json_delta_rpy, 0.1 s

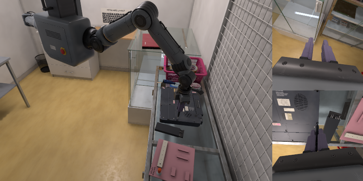R 89 -755 1086, 0 0 -100, -80 -60 0, 9. L 477 259 1164, 43 -61 -67, -82 -57 0, 26. Base. Camera -663 -917 1758, 68 42 -60, 53 -84 2

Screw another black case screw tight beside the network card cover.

{"right": {"position": {"x": 1.0, "y": 0.3, "z": 0.0}, "grip": 0.00}}
